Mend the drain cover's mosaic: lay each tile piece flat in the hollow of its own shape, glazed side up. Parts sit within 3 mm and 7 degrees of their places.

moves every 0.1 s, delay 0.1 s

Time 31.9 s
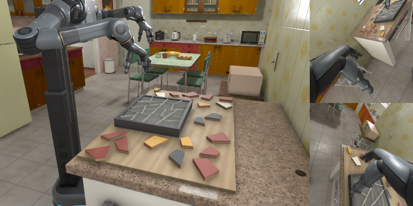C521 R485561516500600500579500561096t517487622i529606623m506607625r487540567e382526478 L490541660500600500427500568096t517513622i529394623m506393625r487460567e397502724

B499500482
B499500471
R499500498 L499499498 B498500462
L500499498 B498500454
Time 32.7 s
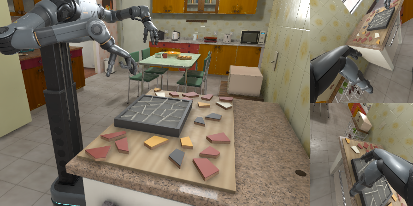C521 R466561497500600500590500544096t517487622i529606623m506607625r487540567e357526480 L499540637500600500442500581096t517513622i529394623m506393625r487460567e422502718

B496500425
B497500422
B497500420
B496500417
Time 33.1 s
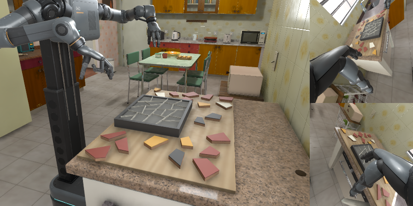C521 R440561481500600500597500523096t517487622i529606623m506607625r487540567e331526489 L504540610500600500461500592096t517513622i529394623m506393625r487460567e447501707

B496500417
B497500419
B497500422
B497500425
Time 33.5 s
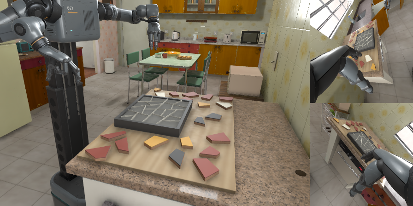C521 R409561471500600500600500499096t517487622i529606623m506607625r487540567e305526505 L502541579500600500485500599096t517513622i529394623m506393625r487460567e470501688

B497500430
B497500435
B497500442
B497500449
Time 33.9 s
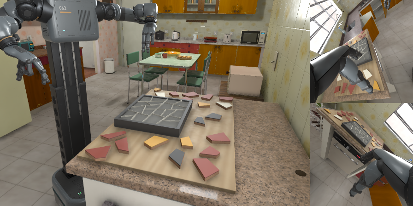C521 R380561468500600500597500477096t517487622i529606623m506607625r487540567e286526524 L495540554500600500506500600096t517513622i529394623m506393625r487460567e487501667

B498500457
R501499500 L501500501 B498500465
L501500501 B499500474
R501500500 L501500501 B499500484
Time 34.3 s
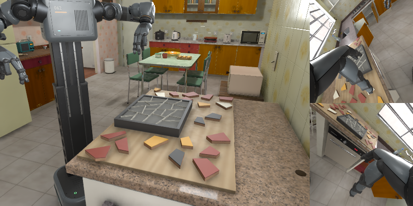C521 R360561470500600500593500463096t517487622i529606623m506607625r487540567e275526540 L486540538500600500521500598096t517513622i529394623m506393625r487460567e495501650

R502500500 L501500501 B500500493
B505500497
B516500495
B528500490
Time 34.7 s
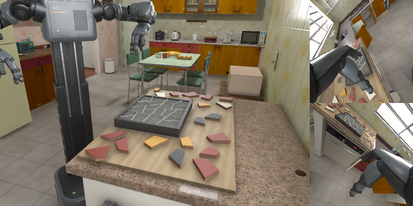C521 R358561470500600499592500461096t517487622i529606623m506607625r487540567e274526540 L485540536500600500523500597096t517513622i529394623m506393625r487460567e496502648

B540500486
B550499482
B557499479
R500501498 B562499478
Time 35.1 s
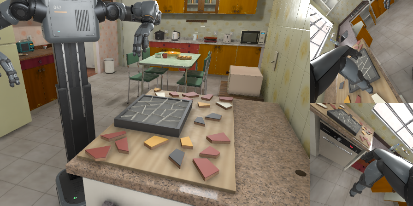C521 R362561454500600499590500456096t517487622i529606623m506607625r487540567e282526527 L492540513500600500528500596096t517513622i529394623m506393625r487460567e511502621

B563499479
B561499478
B557499479
B550499482
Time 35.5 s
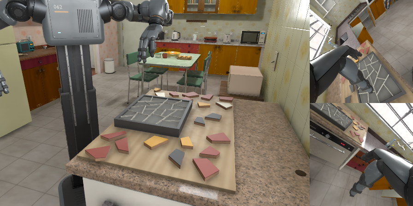C521 R366561431500600500587500451096t517487622i529606623m506607625r487540567e291526510 L500541482500600500534500594096t517513622i529394623m506393625r487460567e525502589

B541499485
B530500490
B517500495
B506500500
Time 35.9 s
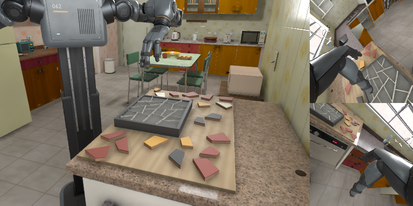C521 R367561417500600500585500447096t517487622i529606623m506607625r487540567e295526502 L503541463500600501538499592096t517513622i529394623m506393625r487460567e531502573

B502500509
R499498504 B505500522
R501500500500499500500 L501500501 B509500538
B512501549
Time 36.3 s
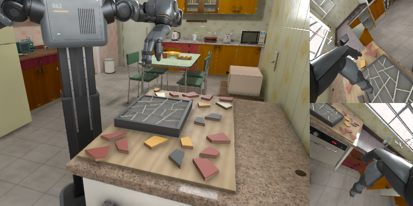C521 R370560416500600499586500449096t517487622i529606623m506607625r487540567e297526497 L505540465500600500536500593096t517513622i529394623m506393625r487460567e531502574

R504501495 B515501559
B517501566
R502499502 B518501571
R500499503 L499499504 B519501576
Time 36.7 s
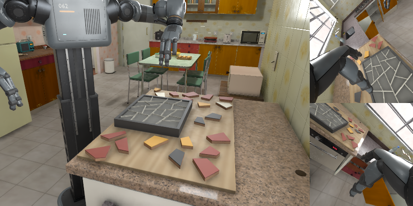C521 R396561405500600500594500466096t517487622i529606623m506607625r487540567e309526473 L521541476500600500520500598096t517513622i529394623m506393625r487460567e527502589

B520501577
B519501575
B518501571
B516501564
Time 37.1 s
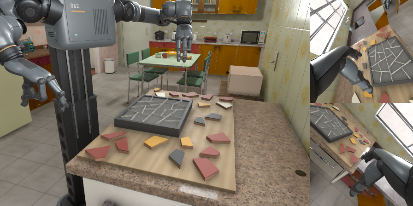C521 R431561400500600500599500488096t517487622i529606623m506607625r487540567e331526445 L536540497500600500497500600096t517513622i529394623m506393625r487460567e516502608

B514501555
L499499501 B511501545
B508501532
R498500500 L498499499 B506500519
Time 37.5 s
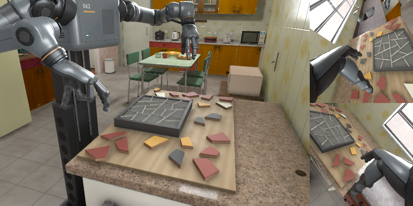C521 R458561401500600500600500505096t517487622i529606623m506607625r487540567e352526428 L545541515500600500480500598096t517513622i529394623m506393625r487460567e506502621

R498500499
R498500499
hold
hold
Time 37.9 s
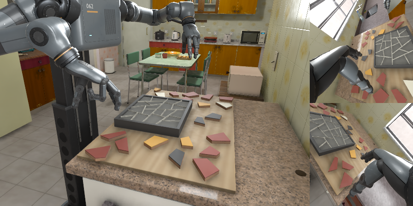C521 R463561401500600500600500508096t517487622i529606623m506607625r487540567e356526425 L546540518500600500476500597096t517513622i529394623m506393625r487460567e504502623

L500500500
hold
hold
hold
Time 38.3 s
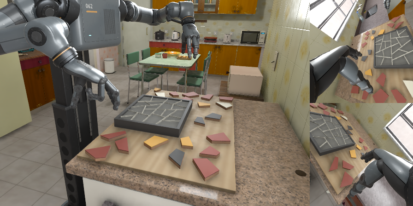C521 R463561401500600500600500508096t517487622i529606623m506607625r487540567e356526425 L546540518500600500476500597096t517513622i529394623m506393625r487460567e504502623

hold
R499500500
Lt500497501i500503501m500503500
L503502500500499500500t500492502i499508501m500509500
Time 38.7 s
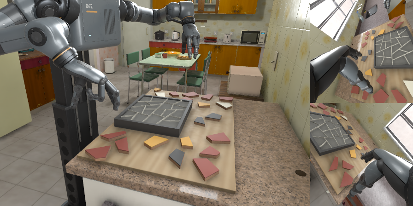C521 R463561401500600500600500508096t517487622i529606623m506607625r487540567e356526425 L546540518500600500476500597096t517513622i529394623m506393625r487460567e504502623

L506505501500497500500t500488502i499511501m500512500
L511508501500495500500t500490501i499512500m500512500
L515513501500493500500t500489500i499511500m500512500
L519517503500492500500t500491500i499511500m500512500
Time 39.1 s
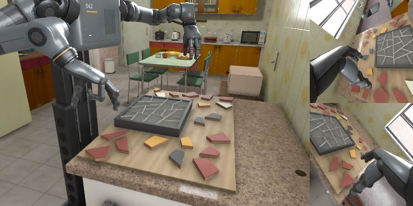C521 R463561401500600500600500508096t517487622i529606623m506607625r487540567e356526425 L549543518500600500472500596080t517502624i528406625m506405625r487460567e505502622

L521522504499490500500t500490500i499510500m500511500
L522527504499489500500t500491500i500504500m500505500
L520529505500489499500t500498500i500503500m500503500
L519530505500489499500t500498500
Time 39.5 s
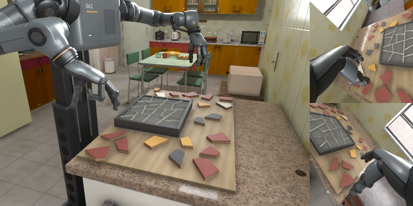C521 R463561401500600500600500508096t517487622i529606623m506607625r487540567e356526425 L558552519499600500459500591056t517490624i527418625m506418625r487460567e506504621

L518531506499489500500t500501500
L517531507499489500500t500495500i500503500m500503500r500500498
L517532508500489499500t500501500i500501500m500501500r500500499
L516531508500489499500t500496500i500503500m500503500
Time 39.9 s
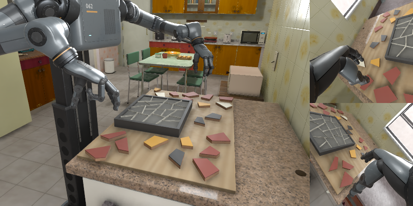C521 R463561401500600500600500508096t517487622i529606623m506607625r487540567e356526425 L567568522499600499442500582051t517487624i527420625m506420625r487460566e505515619

L514531508500489499500t500500499i500499500m500499500r500500501
L513532509500489499500
L512531510499490500500
L511527510499490500500
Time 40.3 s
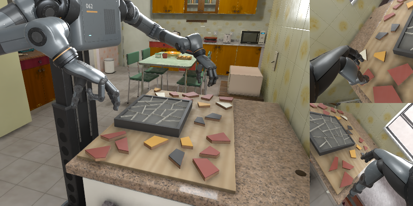C521 R463561401500600500600500508096t517487622i529606623m506607625r487540567e356526425 L572580526500600499431500572050t517487623i527420625m506420625r487460566e503522617

L510524511500489499500
L509520510500490499500
L506515508500493500500
L504509506500495500500
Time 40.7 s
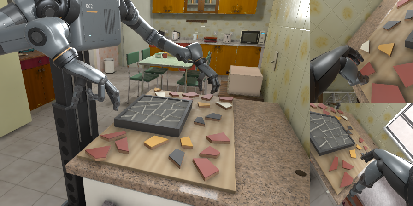C521 R463561401500600500600500508096t517487622i529606623m506607625r487540567e356526425 L577591530500600498421501561051t517487623i527420625m506420625r487460567e500530615

L502505503
L501503502
hold
hold
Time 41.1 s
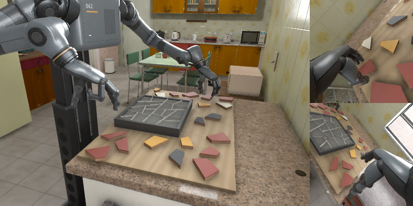C521 R463561401500600500600500508096t517487622i529606623m506607625r487540567e356526425 L578594532500600498418501557051t517487623i527420625m506420625r487460567e499532614

hold
L500501499
L500503498
L501504498
L501505499
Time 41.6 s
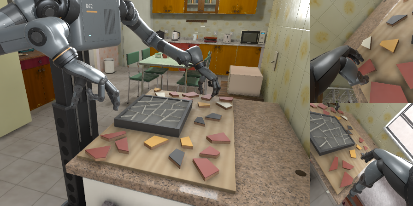C521 R463561401500600500600500508096t517487622i529606623m506607625r487540567e356526425 L578595531500600498418501557051t517487623i527420625m506420625r487460567e499532614

L500505500500500499500
L500505501
L499505501
L500504500
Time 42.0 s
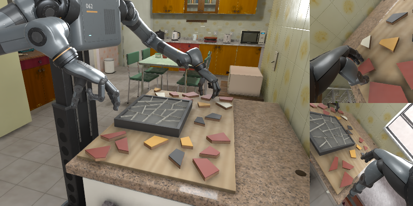C521 R463561401500600500600500508096t517487622i529606623m506607625r487540567e356526425 L578597531501600499418502558051t517487623i527420625m506420625r487460567e498534613

L500503500
L500502500
L500502500
L500503500
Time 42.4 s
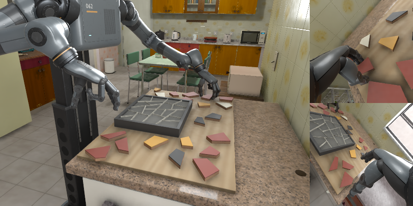C521 R463561401500600500600500508096t517487622i529606623m506607625r487540567e356526425 L578598531501600499418502557051t517487623i527420625m506420625r487460567e498534613

L500503500
L500500500
Lt500499501
hold
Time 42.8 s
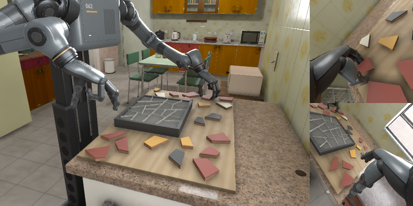C521 R463561401500600500600500508096t517487622i529606623m506607625r487540567e356526425 L578599531501600499418501558051t517487623i527420625m506420625r487460567e498535612

hold
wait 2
L500500500
L500500500500501501500t500497500i500503500m500503500
Lt500495500i500505500m500505500
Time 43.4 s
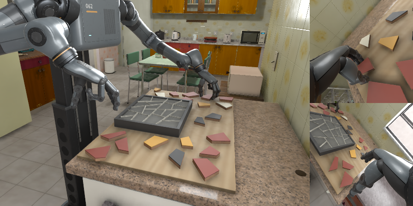C521 R463561401500600500600500508096t517487622i529606623m506607625r487540567e356526425 L578599531501600499418501558051t517487624i527420625m506420625r487460567e498535612

L500499500500500500500m500505500
Lt500495500i500505500m500505500
Lt500496500i499505500m500505500
Lt500495500i499506500m500505500
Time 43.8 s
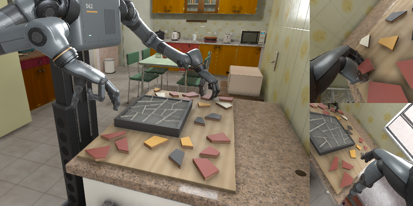C521 R463561401500600500600500508096t517487622i529606623m506607625r487540567e356526425 L578598531500600499419501558041t517482624i526425625m506425625r487460567e499534612

Lt500500499i500501500m500505500
Lm500502500
Lt500493499i500504499m500502499r500500499
Lt501487498i499507499m500503499r500500497
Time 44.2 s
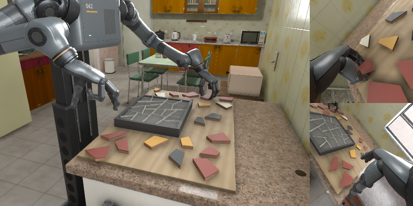C521 R463561401500600500600500508096t517487622i529606623m506607625r487540567e356526425 L578598531500600499419501558037t517482624i526427625m506430625r487460567e499534612

Lt501484497i499508498m500505498
L500496500r500500497
L500490500m500506498r500500497
L499483499r500500497
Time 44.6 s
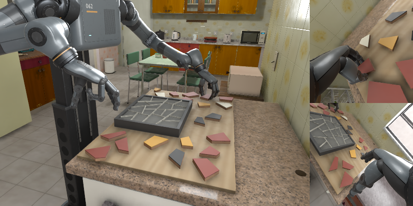C521 R463561401500600500600500508096t517487622i529606623m506607625r487540567e356526425 L578598531500600499419501558034t517479623i526428625m506430624r487460564e499534613

L497477496i499508499r500500497
L492474487500499499500
L486474478500498499500r500499497
L478478467500498499500
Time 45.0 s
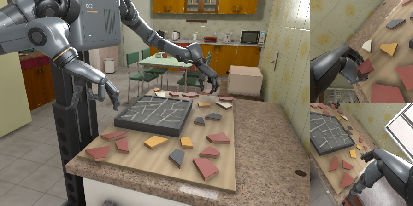C521 R463561401500600500600500508096t517487622i529606623m506607625r487540567e356526425 L577589529501600499418501558034t517479623i526428625m506430624r487460560e499531614

L472483458500497499500
L468490452500496499500r500499499
L467496450499496500500
L467500450499497500500
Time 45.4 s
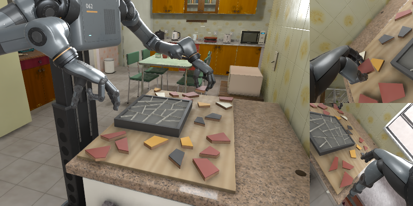C521 R463561401500600500600500508096t517487622i529606623m506607625r487540567e356526425 L565582512502600499416503554034t517479623i526428625m506430624r487459558e501539606

L467500450499497499500r500499499
L467500450499496499500e505521459
L466500450499496499500
L467500450500497499500
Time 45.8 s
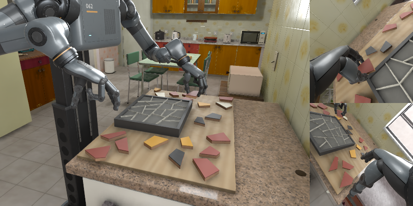C521 R463561401500600500600500508096t517487622i529606623m506607625r487540567e356526425 L550582489504600498413504549034t517479623i526428625m506430624r486457557e503550589

L468501451500497500500
L471504457499497500500
L476508466499498499500e497506468
L484509477
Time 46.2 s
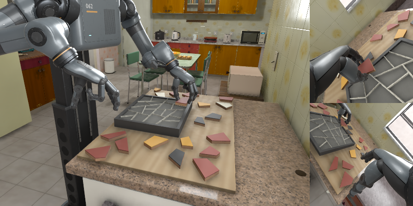C521 R463561401500600500600500508096t517487622i529606623m506607625r487540567e356526425 L536583468505600498411505545034t517479623i526428625m506430624r486457556e502557569

L491508486499499500500
L496504494
hold
hold
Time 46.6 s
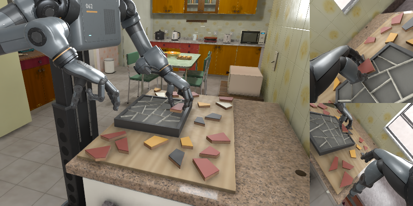C521 R463561401500600500600500508096t517487622i529606623m506607625r487540567e356526425 L531586461506600498410506543034t517479623i526428625m506430624r486457556e501558563

L500502501501499502500
L500504500502497503500
L501505500
L501506500
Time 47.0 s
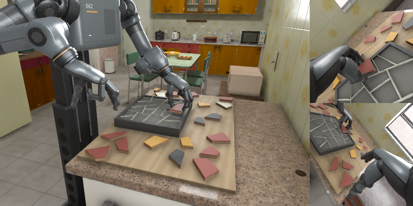C521 R463561401500600500600500508096t517487622i529606623m506607625r487540567e356526425 L531587461504600499409504541034t517479623i526428625m506430624r486457556e500558561

L500506501
L499505501t502487498i499509498
L500504500
L500503500t502490499i499506499m500505499
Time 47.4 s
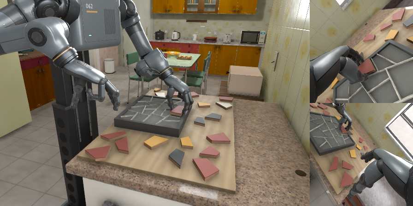C521 R463561401500600500600500508096t517487622i529606623m506607625r487540567e356526425 L531589461503600499409503541034t517479623i526428625m506430624r486457556e500558562

Lt500496500i500502500m500501500
Lt499500500i500499500m500499500
Lt500501500i500498500m500498500
Lt500501499i500497500m500498500
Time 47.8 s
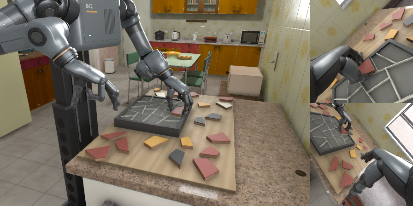C521 R463561401500600500600500508096t517487622i529606623m506607625r487540567e356526425 L531590461503600499409503541037t516481624i526427625m506429625r486457556e500558562

Lt500502499i500497500m500497500
Lt500505500i501493500m500493500r500501502
Lt500504500i501493500r500501505
Li500496500r500502506
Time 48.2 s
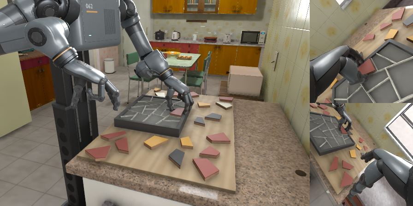C521 R463561401500600500600500508096t517487622i529606623m506607625r487540567e356526425 L531590461503600499409503541042t516483623i526424625m506425625r486458557e500558562

Li500500499r500502506
L500499500i500501500r500501505
L500496500i500501500
L501491499r500500502
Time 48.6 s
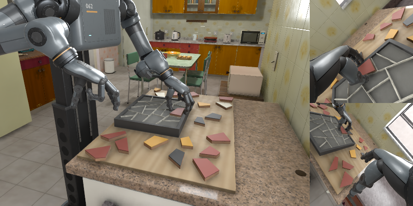C521 R463561401500600500600500508096t517487622i529606623m506607625r487540567e356526425 L531590461503600499409503541048t516486623i527421624m506421625r487460564e500558562

L505486494500504500500
L511484487500509500500t500503500i500497500m500497500r500500501
L520487478500516501500t500506500i501494500m500493500
L527491470500522501500e527482486
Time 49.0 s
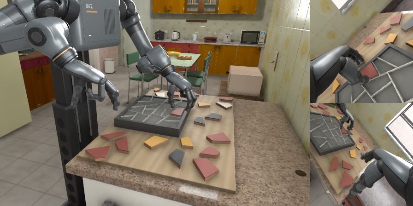C521 R463561401500600500600500508096t517487622i529606623m506607625r487540567e356526425 L533585458503600499412503547049t516486623i527420625m506420625r487460566e502557560

L533496462500527501500e531477482
L537502457500531501500
L539509455500532501500
L537514456500531500500
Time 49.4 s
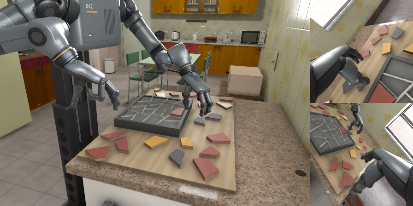C521 R463561401500600500600500508096t517487622i529606623m506607625r487540567e356526425 L547583443501600500436501577060t516491623i527415625m506414625r487460567e515547551

L533517461499527500500
L528518468499523500500
L519515479499516500500
L510510488499509500500
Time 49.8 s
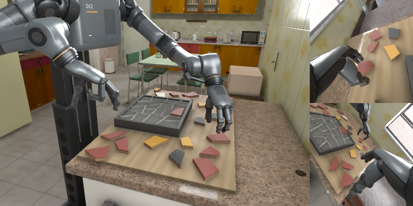C521 R463561401500600500600500508096t517487622i529606623m506607625r487540567e356526425 L561589426500600500472500596060t516491623i527415625m506414625r487460567e521533532

L505506495499504500500
hold
hold
L500500500
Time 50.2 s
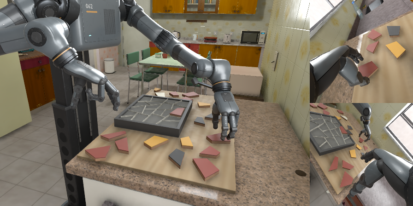C521 R463561401500600500600500508096t517487622i529606623m506607625r487540567e356526425 L564592422500600499480501598060t516491623i527415625m506414625r487460567e520529525

hold
hold
L499502499
L499504500500501500500
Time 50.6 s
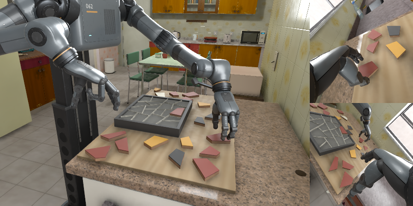C521 R463561401500600500600500508096t517487622i529606623m506607625r487540567e356526425 L564592422500600499480501598060t516491623i527415625m506414625r487460567e520529525

L499507500
L500509500
L500509500
L500507500
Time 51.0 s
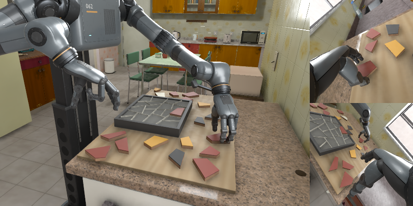C521 R463561401500600500600500508096t517487622i529606623m506607625r487540567e356526425 L564595422500600499481501598060t516491623i527415625m506414625r487460567e519530523

L499505500
L500504501t500495500i500503500m500503500
Lt500493500i500505500m500505500
Lm500505500
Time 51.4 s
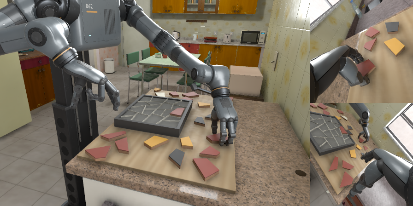C521 R463561401500600500600500508096t517487622i529606623m506607625r487540567e356526425 L564598422500600499481501598059t516491623i527415625m506415625r487460567e518530522

Lt500495500i500505500m500505500
Li500505500m500505500
Lt500501500i500505500m500501500
Li500505500
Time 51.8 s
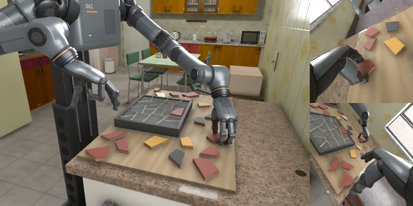C521 R463561401500600500600500508096t517487622i529606623m506607625r487540567e356526425 L564598422500600499481501598048t516485623i526422625m506419625r487460567e518530522

L500500500i500505500
Lt501498500i500501500m500502500
Lt501492499i500502499m500504499r500500499
Lt501486499i500504499m500506499r500500497
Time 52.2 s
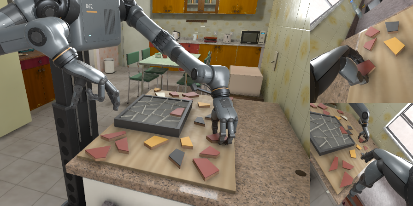C521 R463561401500600500600500508096t517487622i529606623m506607625r487540567e356526425 L564598422500600499481501598048t516487623i526426625m506420625r487460567e518530522

Lt501486498i500505499
Rt500503501i500498501m500497500 L500499500t501486498i500506499m500507498r500500497
R504500500500501500500t500508502i499492501m500492500 L500495500i499507499r500500497
R509500500500502500500t500512502i499489501m500488500 L500490500r500500497
